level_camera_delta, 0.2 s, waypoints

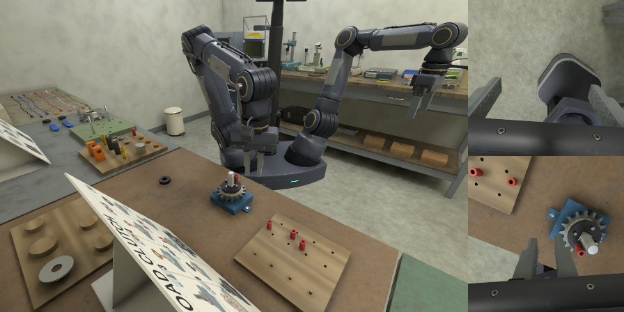R 47 325 492, 0 100 0, -98 0 19, 20. L 620 242 724, 0 100 0, -79 0 -61, 110. Base. Camera 464, -1 49 87, 100 1 0

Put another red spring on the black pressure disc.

R532513456500490500500 B500500500
